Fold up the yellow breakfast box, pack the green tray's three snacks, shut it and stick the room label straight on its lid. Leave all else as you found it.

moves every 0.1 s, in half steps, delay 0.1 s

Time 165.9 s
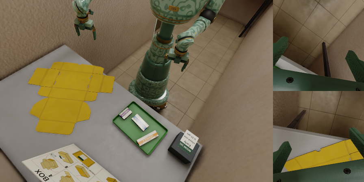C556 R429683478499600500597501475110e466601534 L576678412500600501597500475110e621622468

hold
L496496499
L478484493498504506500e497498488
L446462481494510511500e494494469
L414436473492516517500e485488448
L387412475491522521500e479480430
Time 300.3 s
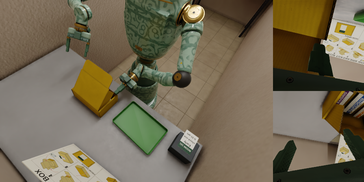C556 R429663414479580444598518490090e415632512 L488698371430524432570500428000e573648367

R497446485523470503500
R501452483523470503500
R509460476523470503500
R514470470523470503500
R520480465522470505500
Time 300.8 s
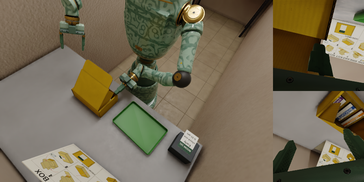C556 R429651409491590457596519521090e412622499 L487698371430524432570500428000e573648367

R527486460522470505500
R532492456523470503500
R536498452522470502500
R537502450520470503500
R536502452520472503500
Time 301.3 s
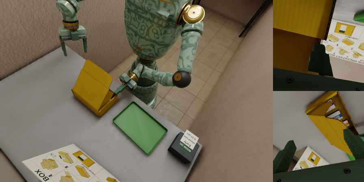C556 R436649397499597475585514550090e416616479 L488698371430524432570500428000e573648367

R536502452522472505500
R537502450522470505500
R537502450522470505500
R536500452520470503500
R528500461516476502500
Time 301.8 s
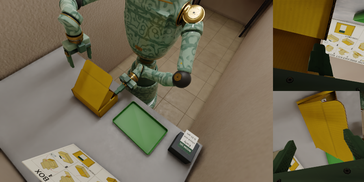C556 R446649384500600495568503573090e428610457 L488698371430524432570500428000e573648367

hold
R502500497
hold
hold
R500498500500500500500
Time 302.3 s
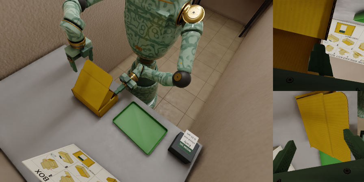C556 R448650380500600500562500578090e436608449 L487698371430524432570500428000e573648367

hold
L503500500
hold
R502500501
hold
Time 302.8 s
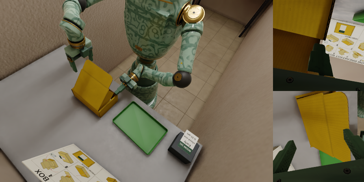C556 R448649380500600500562500579090e436608449 L488698371430524432570500428000e573648366

hold
R528518481 L490500484
R555536459 L479504471
R572546447 L484512475
R571544449500502500500 L496520489
R570544453 L502524501e504516508
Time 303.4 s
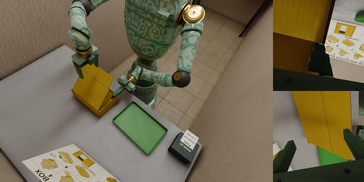C556 R457656373500600500562500578090e444611443 L485699367430524432570500428000e571647366

R566544458 L503526502e507520511
R550550478 L503528502e507514508
R529552502
R518552516
R514550518
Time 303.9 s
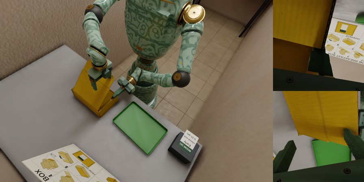C556 R472668367500600500563500578090e457617436 L484700367430520432570500428000e572650368

R509554512
R503558505
R495554493
R487550484
R482542478
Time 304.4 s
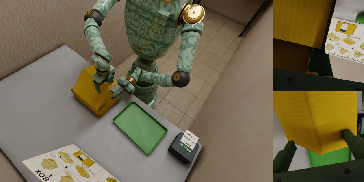C556 R474681370500600500563499578090e456625438 L484700367430519432570500428000e572650368

R482528478
R497502495
R513476516496502502479
R523454529486502512500
R524446531478500518500 L504522501
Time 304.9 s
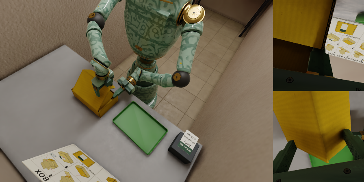C556 R472685368500600500563499578089e457627438 L484700367430519432570500428000e572650368

R515462522482500514500 L506504502
R505484509493500505500 L506486505
L500482516
L493484528502502497540
L486494540501512498540e486496499
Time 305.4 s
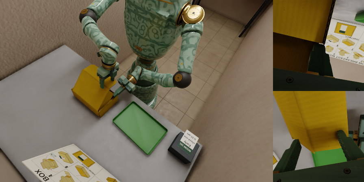C556 R476677373491599489562514577069e448625442 L485698368430524432570500428000e573649367

R500500500 L483500545500522500540e482484494
L480502545500528500540
R500500500 L479502542500528500540
L486512527500518500530
L494522511
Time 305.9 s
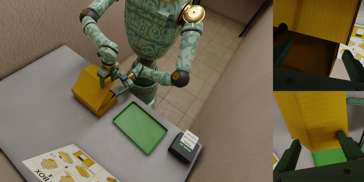C556 R477676373491599489562514577069e448625442 L480698379419524446556500417096e570646366

L499528502e506522512
R500504500 L498526499e509522512
R495522493 L503528500e507516508
R488542486
R482548478
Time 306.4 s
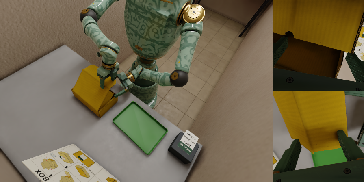C556 R476678373491599489562514577070e449626442 L479701380417521448553497415110e570650368

R480540474
R480532474
R483530476
R490536487
R498544496
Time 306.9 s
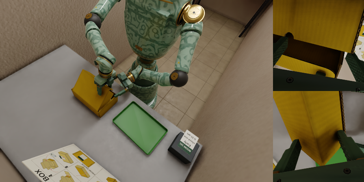C556 R472687368492599490562513577070e454630441 L479701380418520447553495415110e570650368

R503542502
R505534507
R510530510
R509528512
R507520508
